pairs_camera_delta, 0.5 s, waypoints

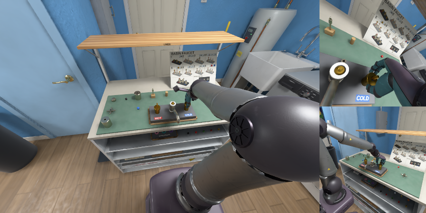R 180 -18 693, -1 70 71, 19 -70 69, 33, tips 15 23 124, 24 70 125, 6 72 126, -10 43 56, -22 42 51. Base. Head -7 46. Camera 580, 0 -70 -72

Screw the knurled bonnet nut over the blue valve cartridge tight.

position x=+0 y=-1 z=+1 rotation rx=+0.1 ry=+30.4 rz=+30.9 grip=-15 thumb thumb_x=+3 thumb_y=+25 thumb_z=-7 index index_x=-2 index_y=-13 index_z=-3 middle middle_x=+0 middle_y=-13 middle_z=-4 ring ring_x=+0 ring_y=+1 ring_z=+0 little little_x=+1 little_y=-1 little_z=+1 | base forward=+0 left=+0 turn_left=+0.0
